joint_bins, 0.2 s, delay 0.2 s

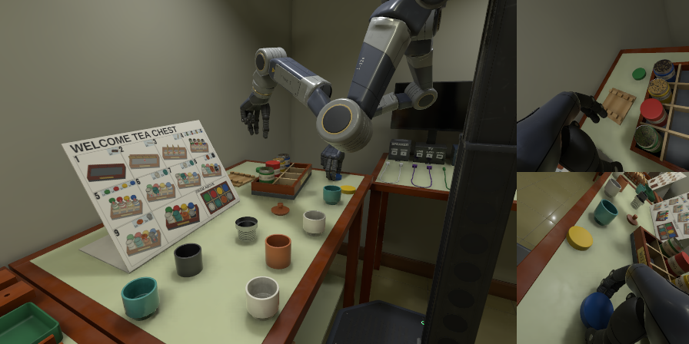R joints 93 38 -124 89 73 -54 -78, 311 -164 16, 0 0 -100, 13 99 0, 51, tips 15 13 124, 24 78 126, 7 80 125, -10 40 66, -21 39 60. L joints 44 31 -60 102 35 -79 -7, 492 122 223, 0 0 -100, -83 56 0, 67, tips 15 -6 125, 24 -87 125, 6 -88 126, -10 -41 66, -21 -39 59. Torso joints 746. Base. Camera 47 896 368, 48 -82 -30, -87 -50 -3

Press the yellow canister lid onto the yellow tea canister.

128 128 128 128 128 128 128 84 130 142 121 127 120 126 128 121 125 128 128 128 128 128 127 128 128 128 128 128 128 128 178 128 128 128 128 128 128 128 128 128 128 128 128 128 128 128 128 128 128 128
